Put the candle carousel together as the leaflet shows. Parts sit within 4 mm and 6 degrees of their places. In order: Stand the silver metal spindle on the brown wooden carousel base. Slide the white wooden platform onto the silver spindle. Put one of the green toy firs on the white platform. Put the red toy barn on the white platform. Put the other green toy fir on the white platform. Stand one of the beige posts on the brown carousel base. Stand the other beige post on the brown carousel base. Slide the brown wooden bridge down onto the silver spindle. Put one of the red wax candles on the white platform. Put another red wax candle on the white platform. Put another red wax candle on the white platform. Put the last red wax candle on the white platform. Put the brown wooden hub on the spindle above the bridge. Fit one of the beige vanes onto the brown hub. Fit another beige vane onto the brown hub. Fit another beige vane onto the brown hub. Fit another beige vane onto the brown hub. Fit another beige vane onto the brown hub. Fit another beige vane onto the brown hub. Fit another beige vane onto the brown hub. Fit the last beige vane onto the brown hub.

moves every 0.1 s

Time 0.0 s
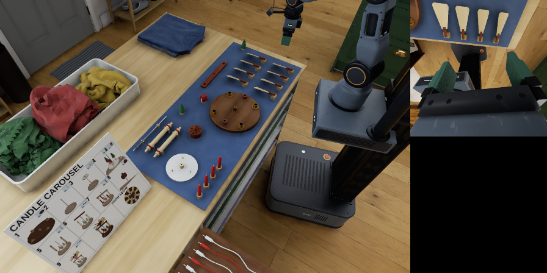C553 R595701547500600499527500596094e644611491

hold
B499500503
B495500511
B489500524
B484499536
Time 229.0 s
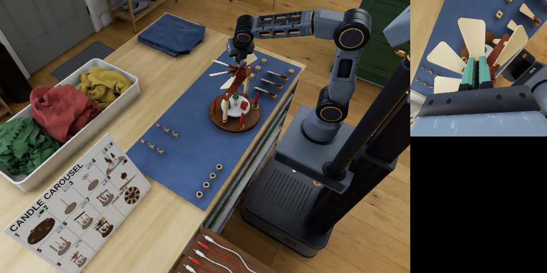C553 R533690498496593537598496520007e611624449

R499502503501500500500
R500500501506500501500
R501499498511499502500
R501499496513499503500
R500499496512499503500
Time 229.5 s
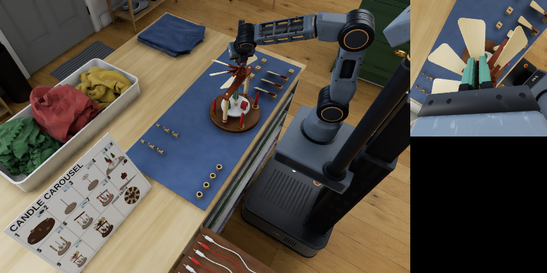C553 R533691498494586550598496520007e613624447

R500499497507500502500
R500499499503500501500
hold
hold
R501504500
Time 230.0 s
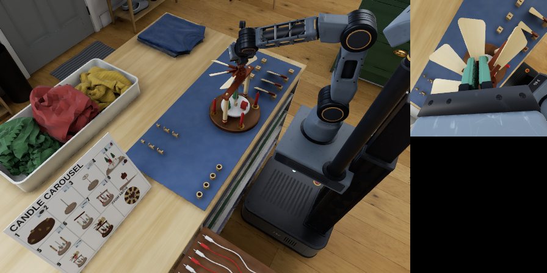C553 R533690497492583556598496520007e614624447

R501507500500500502500
R501508499500500503500
R501506499
R500504499500499501500
hold
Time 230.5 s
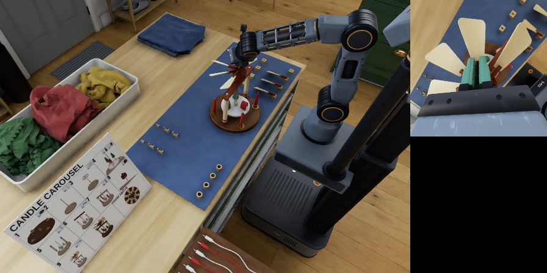C553 R533694497489582556598499521007e615623446

hold
hold
R500500501500500500510
R500500501501500500506
hold
hold
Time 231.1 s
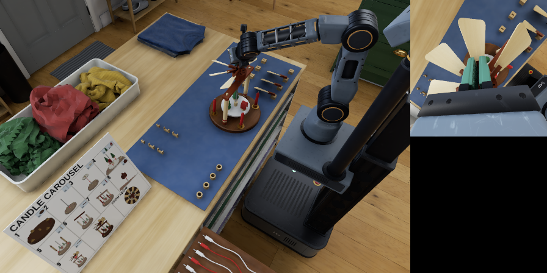C553 R533694497488582556598499521011e615623446

hold
hold
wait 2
R500490500
R501480500
R505475503498499500500
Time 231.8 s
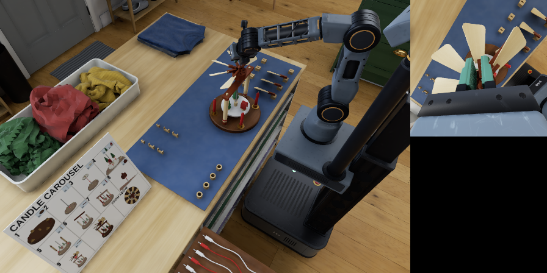C553 R534688497488582556598499522013e617623446

R511478507496498499500
R521489512494495497500
R529501517491493496500
R533509519490492496500
R533512519491491496500
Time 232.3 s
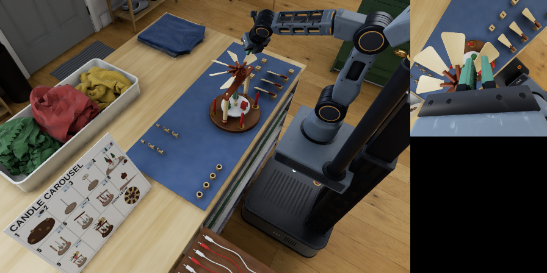C553 R548686505487590541594498533013e625623443

R532515517493490496500
R531516517494489497500
R530518516495489498500
R528519515496489499500
R527520514498488499500
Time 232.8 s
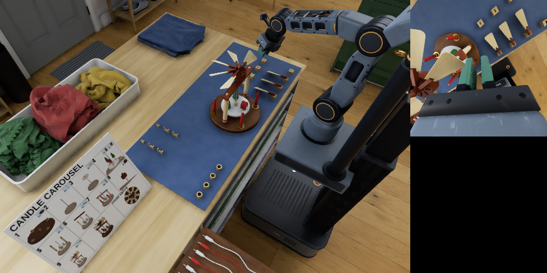C553 R564696514483594529585500552013e627623440

R526521513499488500500
R525522513499489501500
R525523514500490501500
R525525515502491501500
R525525515502493502500
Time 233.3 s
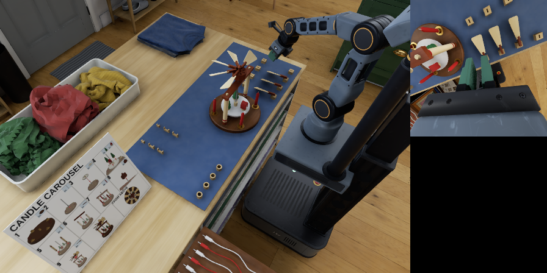C553 R577708520476594525575502567013e624623441

R523524515502493502500
R522523514503493501500
R521522513503494501500
R521522513503495502500
R519521513503496502500
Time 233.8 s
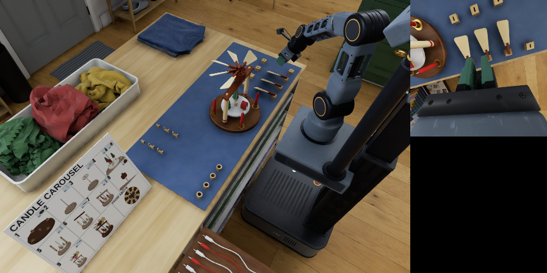C553 R589720528469591526566502575013e621623450

R519520512502496502500
R519520512502495502500
R518521513503495502500
R518521513503496502500
R519521513503496502500
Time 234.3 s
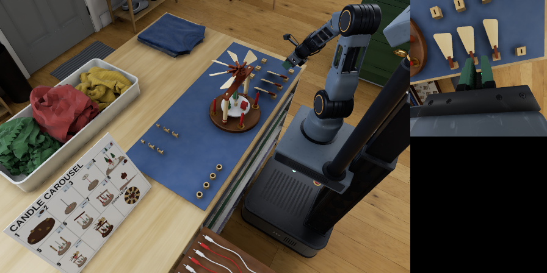C553 R600733536462588527559501580013e622626464

R519521514503496502500
R519521513503496502500
R516518511503497502500
R512513508503498502500
R506507504
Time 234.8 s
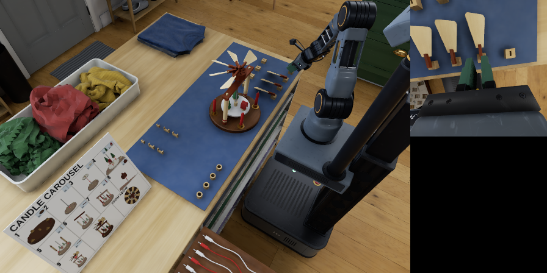C553 R608742541457585529555499584013e626631478

hold
R500500500
hold
R500501500500500500507
R496507502
R493514505
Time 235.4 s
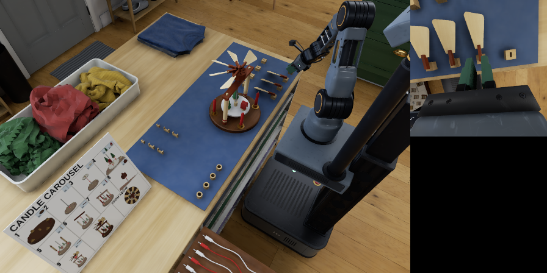C553 R608744542457585529555499584013e626632480

R490518507499500500500
R489520507
R491519507
R493515506
R494512504
